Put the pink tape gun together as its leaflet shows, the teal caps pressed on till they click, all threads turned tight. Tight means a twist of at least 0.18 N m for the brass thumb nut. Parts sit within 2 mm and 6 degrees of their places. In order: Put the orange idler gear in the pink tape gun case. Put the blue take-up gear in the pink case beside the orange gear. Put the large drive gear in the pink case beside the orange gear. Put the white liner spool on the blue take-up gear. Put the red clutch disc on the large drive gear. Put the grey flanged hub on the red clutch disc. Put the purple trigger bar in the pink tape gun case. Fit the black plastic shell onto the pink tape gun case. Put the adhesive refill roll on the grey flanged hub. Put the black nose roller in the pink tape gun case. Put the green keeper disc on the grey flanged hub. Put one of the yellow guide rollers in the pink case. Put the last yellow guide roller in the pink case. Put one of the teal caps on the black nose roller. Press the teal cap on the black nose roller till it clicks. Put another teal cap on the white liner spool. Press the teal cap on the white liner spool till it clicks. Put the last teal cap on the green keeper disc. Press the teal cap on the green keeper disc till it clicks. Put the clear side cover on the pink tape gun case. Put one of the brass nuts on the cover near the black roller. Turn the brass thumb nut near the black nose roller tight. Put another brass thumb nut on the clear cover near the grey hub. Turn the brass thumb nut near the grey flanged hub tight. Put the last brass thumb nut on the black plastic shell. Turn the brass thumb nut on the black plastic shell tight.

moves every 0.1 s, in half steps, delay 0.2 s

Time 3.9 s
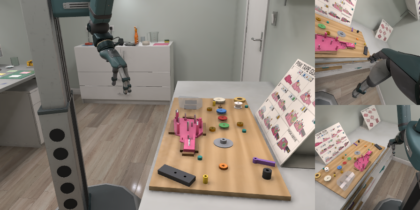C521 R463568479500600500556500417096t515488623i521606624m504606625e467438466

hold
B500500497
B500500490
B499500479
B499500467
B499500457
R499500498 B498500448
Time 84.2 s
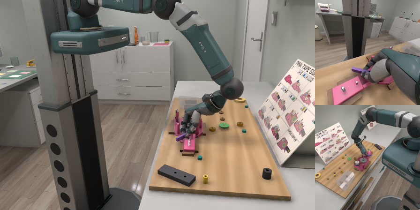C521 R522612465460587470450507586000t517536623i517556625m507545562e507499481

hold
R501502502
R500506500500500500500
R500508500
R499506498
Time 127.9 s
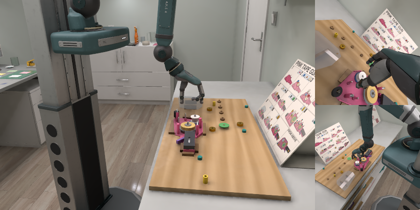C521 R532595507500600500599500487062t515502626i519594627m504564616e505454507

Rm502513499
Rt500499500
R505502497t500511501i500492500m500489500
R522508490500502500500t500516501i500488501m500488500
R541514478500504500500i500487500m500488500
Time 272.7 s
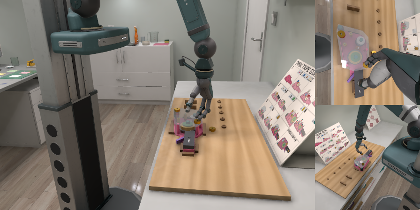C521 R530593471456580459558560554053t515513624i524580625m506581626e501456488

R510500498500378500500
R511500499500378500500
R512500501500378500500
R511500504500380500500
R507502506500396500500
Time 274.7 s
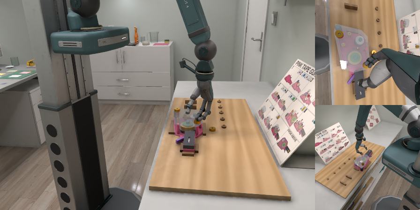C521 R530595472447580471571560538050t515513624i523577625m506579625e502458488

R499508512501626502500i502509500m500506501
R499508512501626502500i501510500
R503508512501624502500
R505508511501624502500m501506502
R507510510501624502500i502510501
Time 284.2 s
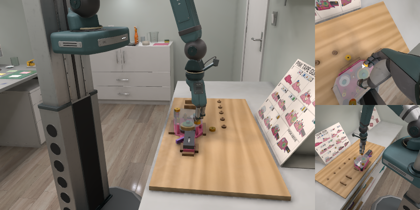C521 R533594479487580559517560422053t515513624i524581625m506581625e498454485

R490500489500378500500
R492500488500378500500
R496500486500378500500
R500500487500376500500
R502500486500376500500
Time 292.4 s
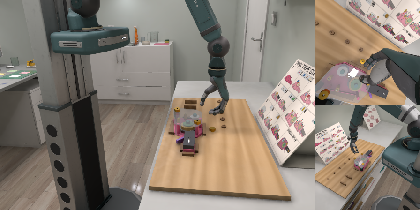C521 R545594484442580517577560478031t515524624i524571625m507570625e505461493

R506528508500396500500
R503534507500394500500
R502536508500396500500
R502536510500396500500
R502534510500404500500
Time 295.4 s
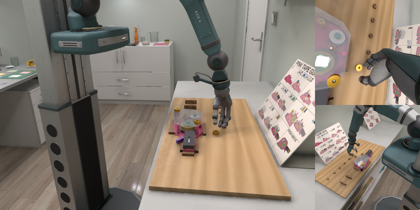C521 R555606475473585454570550551033t515523624i524571625m507571626e509471494

R494502492514566464500
R489504492517566465500
R488506493519564465500
R489506492520560464500
R490506494519550469500
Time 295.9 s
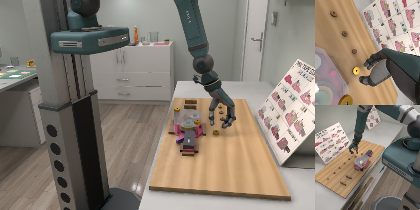C521 R554607474479596481598521501033t515523624i524571625m507571626e507467490

R491506495515536475500
R495502498508520485500
hold
R500500500500500500500
hold
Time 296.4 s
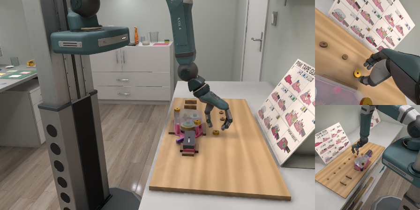C521 R553608473500600500593500464033t515523624i524571625m507571626e506470487

R500502500
R501512506500498500500
R500522513500496500500
R499528512
R499526507500498500500
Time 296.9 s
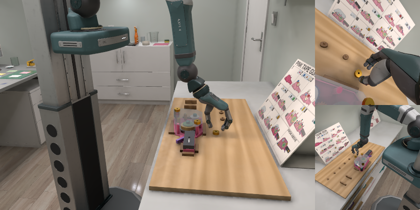C521 R553610474500600500593500464033t515523624i524571625m507571626e506470487

R500524504
R501518502
R500512500
hold
hold
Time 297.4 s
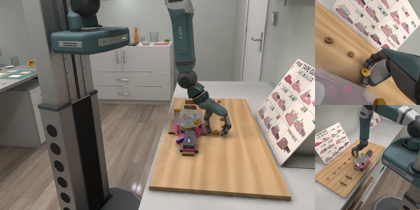C521 R553616475500600500594500466033t515523624i524571625m507571626e508476488

Rt500505500i500496500m500495500
hold
Rm500494500
Rt500505500i500496500m500494500
Rt500505500m500494500
Rt500505500i500496501m500494500
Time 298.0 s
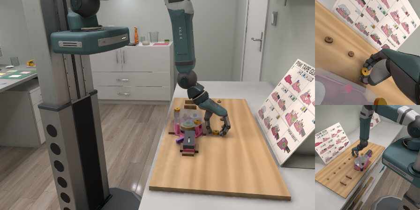C521 R552616475500600500594500466027t515525624i524567625m507566626e508477488

Rt500507499i500496500m500494499
Rt500508499i500495500m500497499
Rt500503499i500494499m500500499
Rt500504499i500499500m500499500
Rt501510498i499498499m499496499
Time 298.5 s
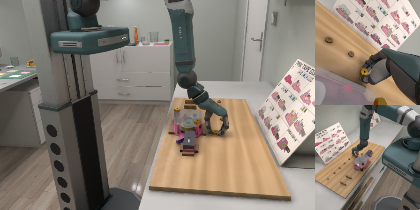C521 R552616476500600500594500466020t515526625i524562625m507560626e508477488

Rt501517496i499495498m499493498
R500498500t502521494i499493497m499492496
R502480499m500493497
R498458496i499492498m500492497
R487432486500502500500t501517495i498491497
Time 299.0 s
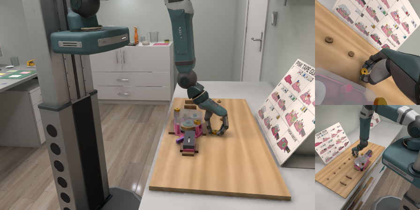C521 R552616476500600500594500466017t515528625i524561625m506558625e508477488

R473418475500508500500
R455430457500514500500m499491496
R438456439501518502500
R427484431501522502500
R423502426500524500500
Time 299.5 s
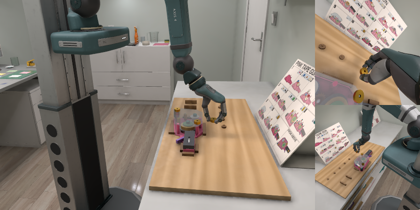C521 R547600470501600500592499461016t515529624i524562625m506559626e502461486

R422512424500524500500
R426516429498522501500
R442522443498518501500
R460524462500512500500
R479518479
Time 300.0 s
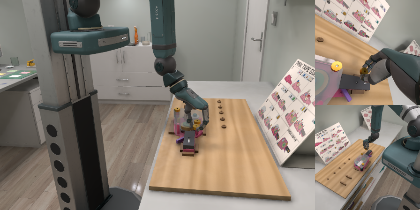C521 R528599452500600500582500442016t515529624i524562625m506558626e494459472

R493506490500502500500
hold
R499498498500500500500
R499500498
R496502497
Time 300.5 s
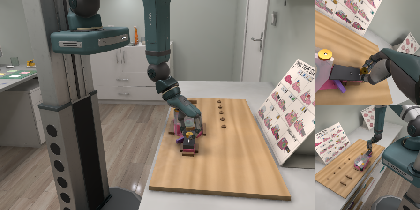C521 R523603447500600500578500438016t515529624i524562625m506558626e492463467

R496504495
R498506496500502500500
R499506498
R500508500500500500500
R500508500
R500508500
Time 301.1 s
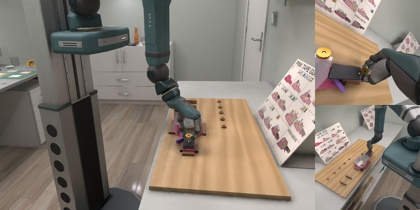C521 R523604446500600500578500437016t515529624i524562625m506558626e492464466

R500510500
R500510500
hold
hold
hold
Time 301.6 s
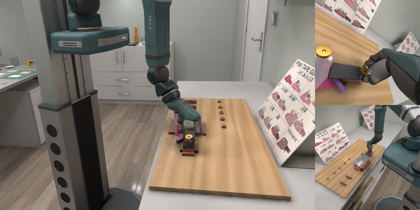C521 R523606446500600500578500437016t515529624i524561625m506558625e492465466

Rt500513497i499493498m500494497
Rt500504499i500498499m500498499
R498496501t500499500i500501500m500501500
R498492501t500497500i500503500m500503500
R498480501499494507500t500495500i499505500m500505500
R498470501499482516500t500484500i500516500m500522500
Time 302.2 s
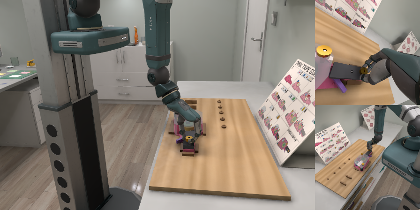C521 R523606446500600500578500437018t515528625i524563625m506558625e492466466

R497466499498458538500t500486500i500517500m500520500
R495472498499432558500t500490500i500512500
R495474498504414564500t500497500i500504500
R496476497509408560500
R500480496506400550500
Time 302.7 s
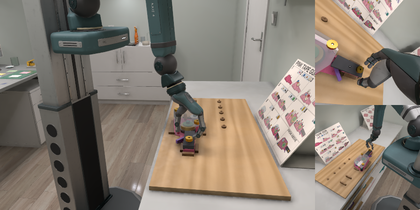C521 R521600446475597495590521462051t515513625i524580625m506579625e490457469

R502490495505394538500
R502500495502392528500
R504504494501390520500
R505506496502388514500
R505506497503388512500
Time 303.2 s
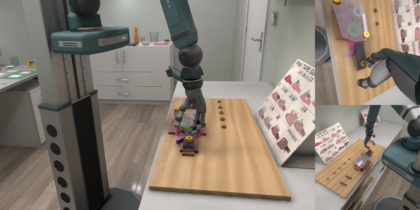C521 R520595443457581461570557543053t515513625i524581625m506580625e492457472

R507506501502388510500
R509506500503388505500
R509506500501390502500
R510504502500394500500
R508502503500412500500
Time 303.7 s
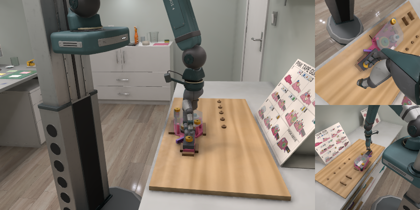C521 R523597442504580440495560580053t515513625i524581625m506580625e494458473

R505502502500434500500
R501502502500464500500
hold
hold
hold
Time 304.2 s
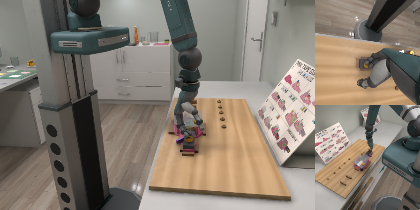C521 R526598443541580457445560558053t515513625i524581625m506580625e493458473

R501510502500510500500
R501518502500526500500
R497514499500562500500
R496508495499600498500m500501500
R493508494499620498500i500504500m501502501
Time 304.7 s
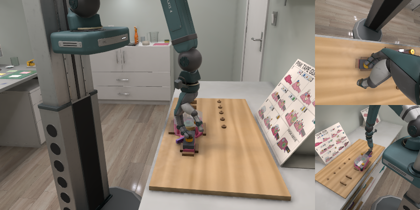C521 R526599444538580453449560562051t515513625i524578625m506579625e494459473

R491508495500624500500i500505500m501503501
R490506498500624500500i500506501
R489506501499624498500i500507501m500505502
R490506502499624498500i500508501
R491508504500624500500m500505502
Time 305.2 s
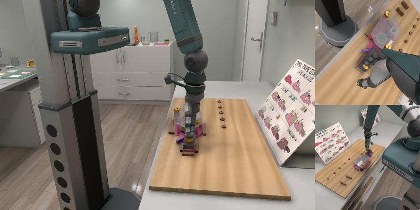C521 R522599443480580443525560576050t515513625i524577625m506578624e495462472

R493508508500624500500i501509500
R494508510500624500500m500505502
R496508511500624500500i501510500m501506502
R499508512501624502500i501510500
R501508511503624501500i501510500m501507501
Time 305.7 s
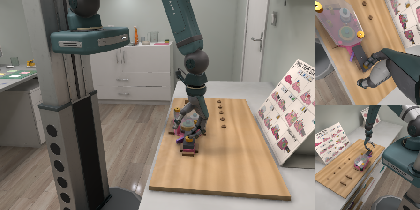C521 R519599447441580492580560510050t515513625i523577625m506579625e493462469

R502510510503624501500i501510500
R504510509503624501500i501511500
R507510510503624501500
R509510509503622501500
R510510506503622501500i502511500m501506501
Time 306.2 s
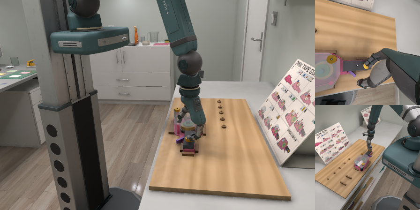C521 R521599451468581550544559433051t515513625i523579625m506580625e491461467

R511510504503624501500
R512512501503624501500
R510512498503624501500m501505502
R511512495503624501500
R508512494503624501500m500505502
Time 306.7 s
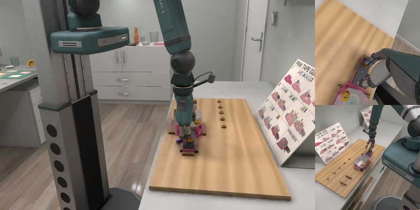C521 R525599451532580551460560431053t515513625i523580625m507581625e490459468

R507512492501622502500i502510501
R505512491500622500500
R503512492500616500500m500504502
R502514495500574500500i502510500m500504501
R502514499500530500500
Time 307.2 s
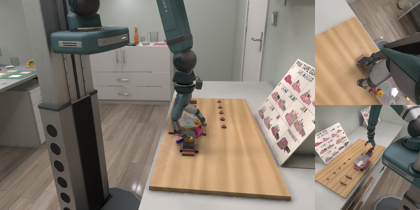C521 R528599447560580495420560506053t515513625i524580626m507581626e493458471

Rm499504501
Ri501511500
R504510500499496498500m498504501
R505500502499472498500
R504492505499444498500
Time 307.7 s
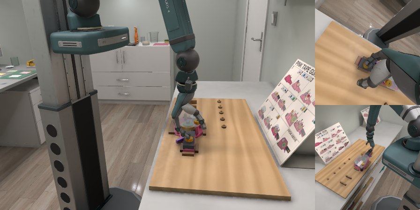C521 R527599445554580476426559532052t515513625i524579626m507580626e493459472

R502494508499414498500i500509499
R498498510499390498500m500498499
R495500509499380498500i500502499m501497498
R495500509499378498500i500500499m501497499
R494500507500378500500i500498500
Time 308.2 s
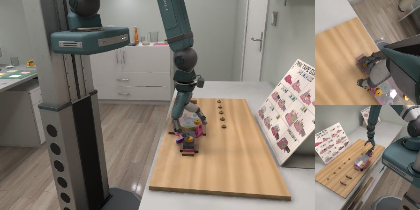C521 R528598448559580511421560486058t515513625i524588625m506584627e492457471

R492500506500378500500i500495501m500499500
R489500505500376500500i500494501
R490500502500376500500i500494501
R489500501500378500500
R490500498500378500500
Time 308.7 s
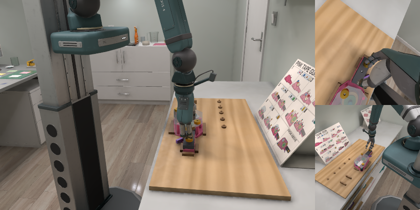C521 R525598452516580558478560423055t515513625i524584625m506581625e490458468

R489500496500378500500
R492500493500378500500i500500499
R492500493500378500500
R494500492500376500500
R498500490500376500500
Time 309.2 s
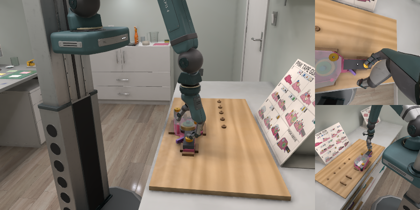C521 R520598451455580540559560447053t515513625i524580626m506581625e491460468

R499500489500378500500
R501500488500378500500
R504500489500378500500
R507500492500378500500
R508500494500378500500
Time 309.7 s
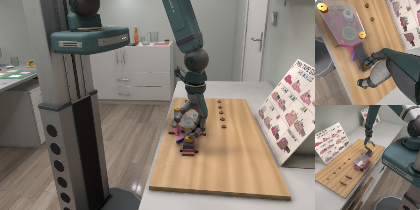C521 R519598446444580477574560531053t515513625i524580625m506581625e493461470

R509500496500378500500
R510500498500378500500
R511500499500378500500
R511500499500380500500
R508504503500396500500
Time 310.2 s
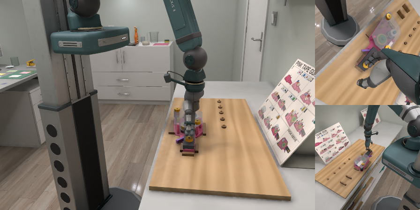C521 R523598443497580440505560580053t515513625i524580625m506581625e494459473

R506508504500420500500
R503512501500462500500
R500514500500508500500
R496510497500560500500
R495508494500600500500i500502501
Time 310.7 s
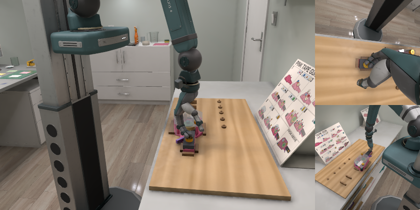C521 R526599444540580455447560559052t515513625i524580625m506580625e494459473

R493508494500620500500
R489508496499626498500i500504501m500503501
R490506498499626498500i500505501
R489506501500626500500i500507501m500504502
R490508502500624500500m500504502
